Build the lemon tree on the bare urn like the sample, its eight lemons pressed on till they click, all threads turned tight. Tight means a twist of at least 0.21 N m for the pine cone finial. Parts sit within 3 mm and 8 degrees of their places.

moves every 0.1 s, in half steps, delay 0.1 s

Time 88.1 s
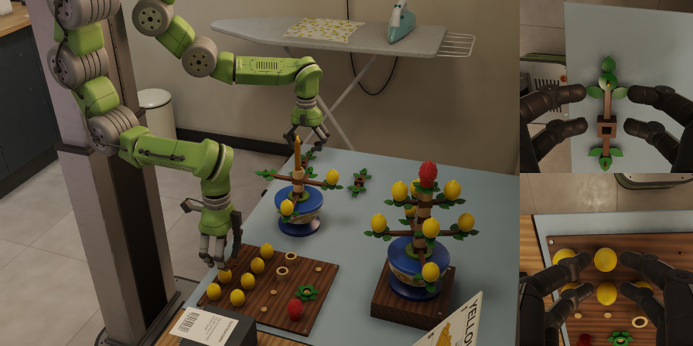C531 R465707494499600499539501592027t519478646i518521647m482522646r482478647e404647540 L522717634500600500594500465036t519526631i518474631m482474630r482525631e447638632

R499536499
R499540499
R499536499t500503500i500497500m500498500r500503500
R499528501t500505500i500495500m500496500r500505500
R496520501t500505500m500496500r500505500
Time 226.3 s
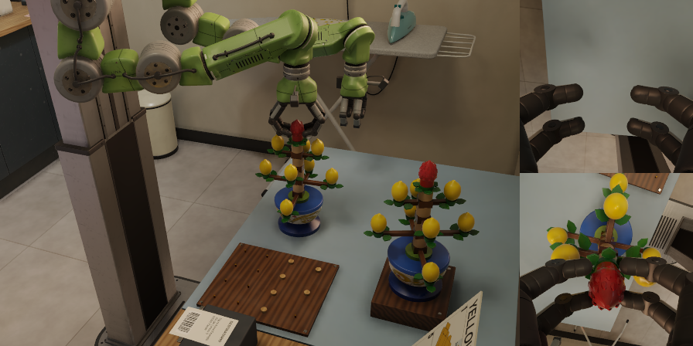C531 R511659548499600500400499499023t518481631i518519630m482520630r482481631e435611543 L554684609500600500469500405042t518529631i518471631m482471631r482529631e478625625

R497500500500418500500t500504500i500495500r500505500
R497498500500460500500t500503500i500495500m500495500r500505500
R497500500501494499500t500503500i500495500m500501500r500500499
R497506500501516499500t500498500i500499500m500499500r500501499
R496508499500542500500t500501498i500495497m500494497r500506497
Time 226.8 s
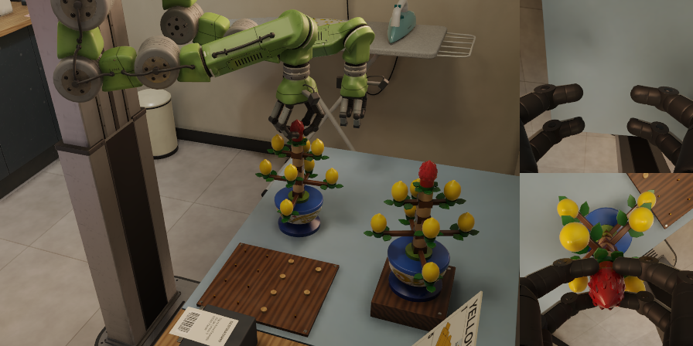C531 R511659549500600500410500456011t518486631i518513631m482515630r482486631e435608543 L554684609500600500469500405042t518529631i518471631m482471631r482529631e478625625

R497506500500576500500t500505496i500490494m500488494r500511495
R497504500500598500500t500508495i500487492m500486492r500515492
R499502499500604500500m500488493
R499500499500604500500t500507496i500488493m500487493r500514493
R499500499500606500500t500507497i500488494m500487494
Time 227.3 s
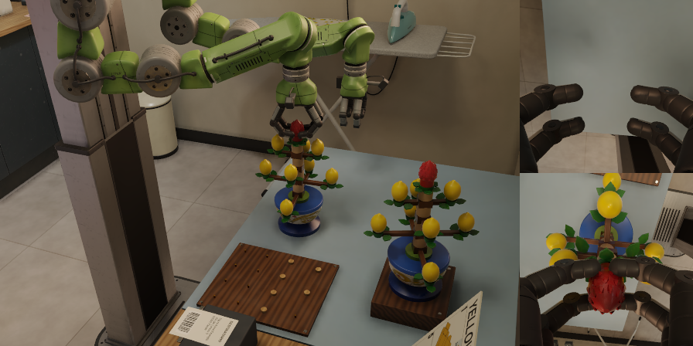C531 R511660548500600500405500530006t518488628i518510628m482511629r482489629e435613543 L554684609500600500469500405042t518529631i518471631m482471631r482529631e478625625

R499500499500606500500
R497500500501604501500t500507497i500487494
R497500500501604501500r500514493
R499500499499604501500
R499500499499604501500e504506499
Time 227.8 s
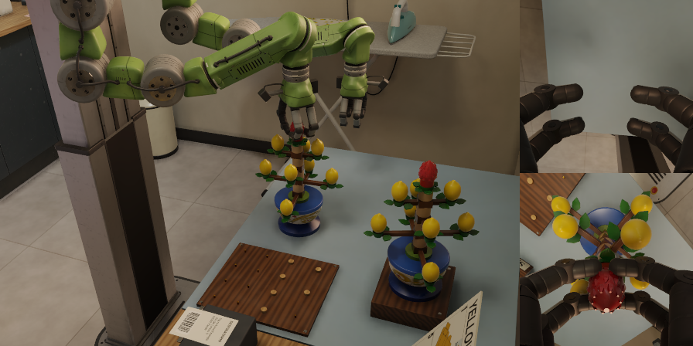C531 R511660548500600501473499596005t519489629i518510629m482511629r482489629e437619543 L554684609500600500469500405042t518529631i518471631m482471631r482529631e478625625

R499500499500604500500
R499502499500604500500e503504500
R499500499500604500500t500508496i500486493m500486493r500515493e501500501
R499500499500604500500e500498500
R499500499500604500500e500502500
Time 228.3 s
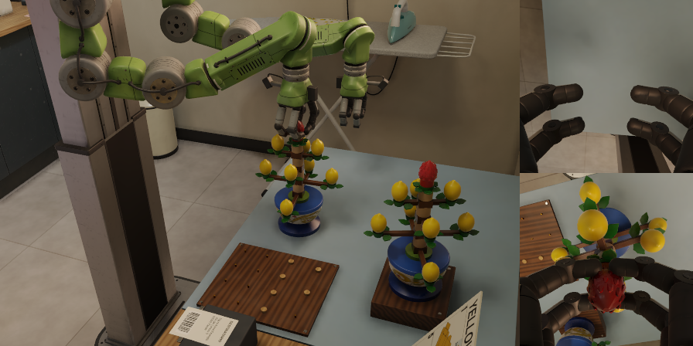C531 R511660549500600500564500577005t519489629i518510629m482511629r482489630e437620544 L553684609500600500469500405042t518529631i518471631m482471631r482529631e478624625

R499502499500580500500
R497502500500540500500
Ri500488494m500487493r500514493
Rt500507496
Ri500489494m500488494
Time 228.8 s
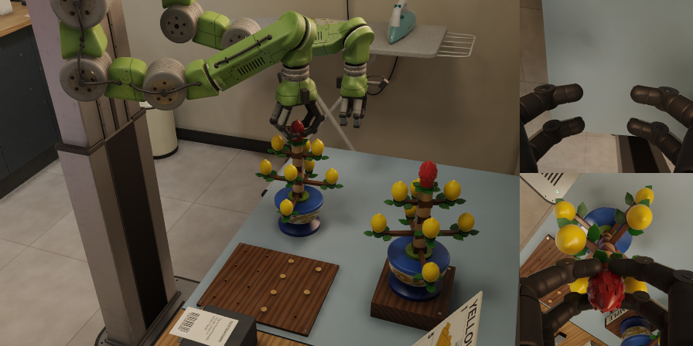C531 R511660549500600500592500540004t519489630i518510629m482511630r482489630e437621544 L554684609500600500469500405042t518529631i518471631m482471631r482529631e478624625

R496502499503522500500r500513493e500496500
R496502499501560499500r500513494e500496500
R497502497500588500500t500506497e500496500 Le501500499
R496502499500598500500i500489495m500489494
R497502500500578500500r500512494
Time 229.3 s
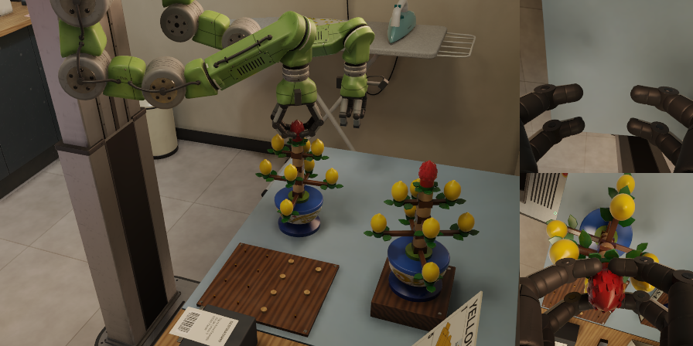C531 R511660548500600500600500494004t519489630i518510630m482511630r482490630e437620544 L554684609500600500469500405042t518529631i518471631m482471631r482529631e478624625

R497502500500538500500i500490495
hold
Ri500491496r500511495
Ri500492496m500489495
R496502499500520500500t499505497m500490495
R496502499500552500500
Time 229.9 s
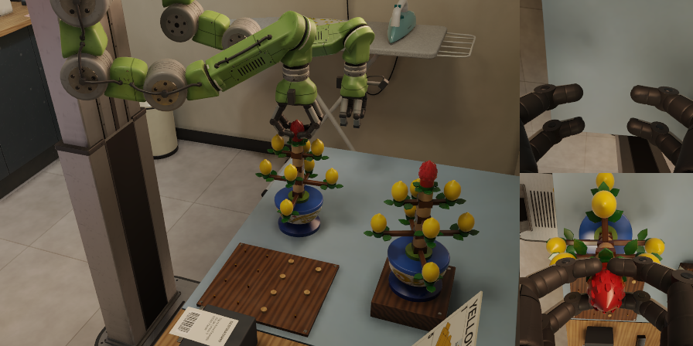C531 R511660548500600499595499470004t519489630i518509630m482511630r482489630e437622544 L554684609500600500469500405042t518529631i518471631m482471631r482529631e478624625

R496502499500574500500
R496502499501580499500
R497502500501564499500
R497502500501532501500
hold
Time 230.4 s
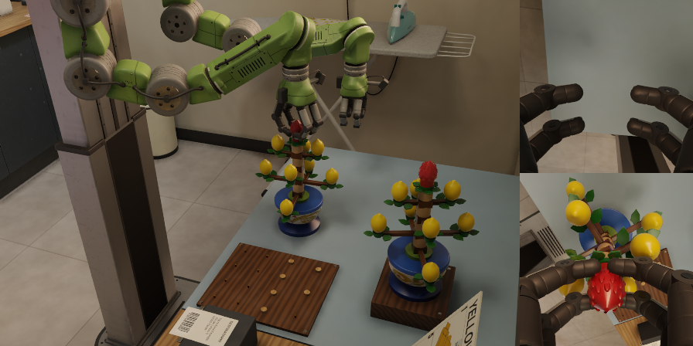C531 R511660548501600499565499424005t518488630i518509630m482512630r482491630e438625544 L554684609500600500469500405042t518529631i518471631m482471631r482529631e478624625

R499502499500504500500
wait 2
Rt500503498i500496498m500494497r500505498
Rt500499500i500499500m500499500r500501500
Ri500501500m500501500r500499500
Rt500499500i500502500m500501500r500499500
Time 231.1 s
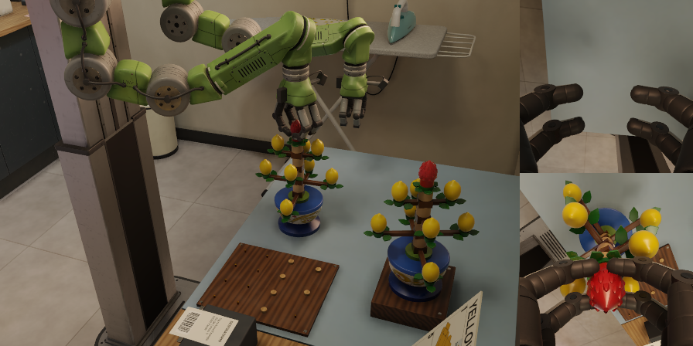C531 R511660548500600500562499422006t518486630i518509629m482513631r482490630e439625544 L553684609500600500469500405042t518529631i518471631m482471631r482529631e478624625

R497502500t500498500i500503500m500502500r500498500
Rt500497500i500504500m500503500r500497500
Rt500491501i500513501m500509500r500488501
Rt500491501i500514501r500486501
Rt500495500i500513501m500505500r500487501
Rt500501500i500504501m500501500r500496501
Ri500499501r500501501
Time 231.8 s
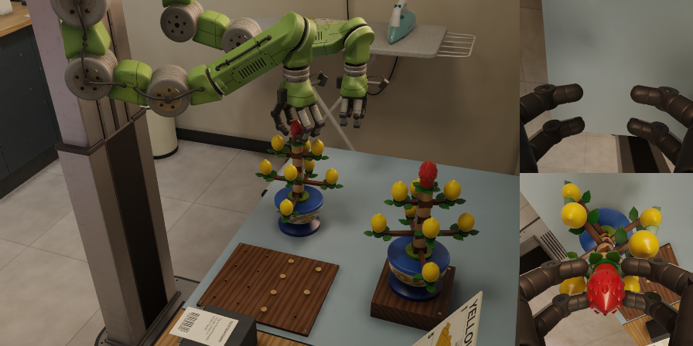C531 R511661548500600500561500421030t518476631i518523630m482522631r482477630e439625544 L554684609500600500469500405042t518529631i518471631m482471631r482529631e478624625

Ri500497500r500503500
R496482499
R497454497
R495434489t500494500i500506500m500506500r500495500
R489424477t500488501i500511502m500512502r500489502
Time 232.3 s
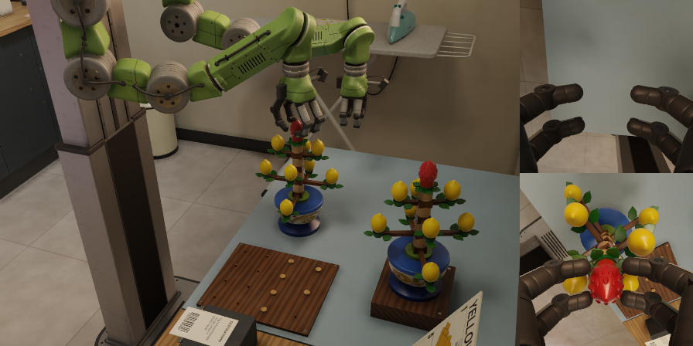C531 R511656548500600500561500421027t518479631i518522630m482521631r482478631e439622544 L554684609500600500469500405042t518529631i518471631m482471631r482529631e478624625

R481436457t500486506i500515508m500516508r500485508
R474462430t500489508
R469494413m500506505
R469522407t500498502
R469538410
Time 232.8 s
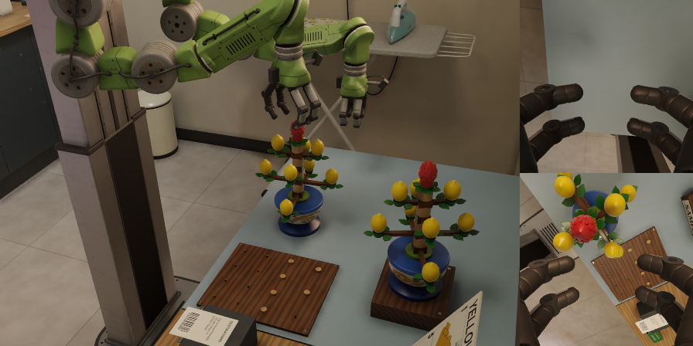C531 R506644534501600500561500421059t518462639i518537638m482538638r482463638e434610539 L554684609500600500469500405042t518529631i518471631m482471631r482529631e478624625

R469546413
R469548413
R470548415
R469548416e489528477
R470548417e489522480
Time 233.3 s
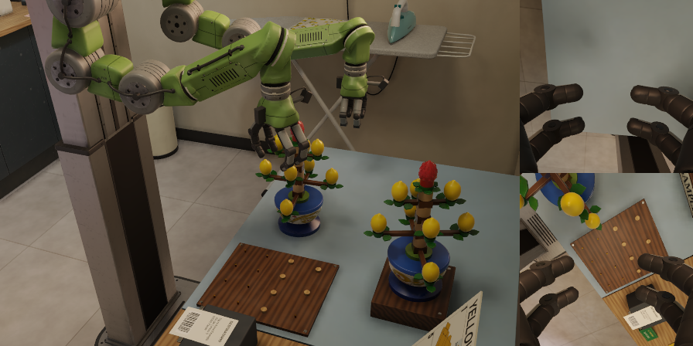C531 R498656510500600500561500421060t518462639i518538638m482538639r482462638e429619533 L554684609500600500469500405042t518529631i518471631m482471631r482529631e478624625

R473540429
R481526449
R488516470
hold
hold
